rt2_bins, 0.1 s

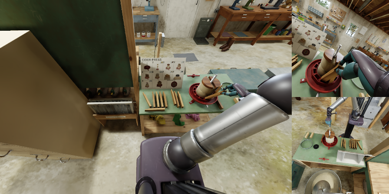R 433 -411 243, 48 17 -86, 88 -9 47, 0, tips 15 37 124, 16 56 126, 6 45 63, -10 43 56, -22 42 51. Base. Camera 15 149 773, 59 -2 -81, -3 -100 0

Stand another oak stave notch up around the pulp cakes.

0 128 128 128 126 134 127 255 128 128 128 128 128 128 128 128 128 128 128 128 128 128 128 128 128 128
